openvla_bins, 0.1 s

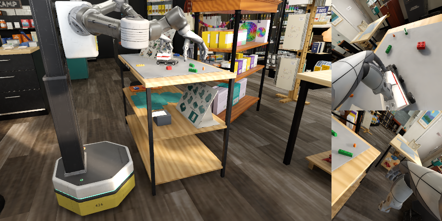R 150 -283 1141, 2 92 38, 94 -14 30, 81, tips 11 2 134, 25 100 136, 6 100 135, -11 100 131. L 2 -456 1678, 1 92 38, -94 -13 33, 25, tips 15 -21 122, 17 -77 124, 7 -48 68, -11 -47 60. Base. Camera 1167, -2 -92 -38

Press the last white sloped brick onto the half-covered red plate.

128 128 128 128 128 128 200 128 128 128 128 128 128 128 128 128 128 128 128 128 128 128 128 128 128 24 128 128 128 128 128 128 128 128 128 128 128 128 128 128 128
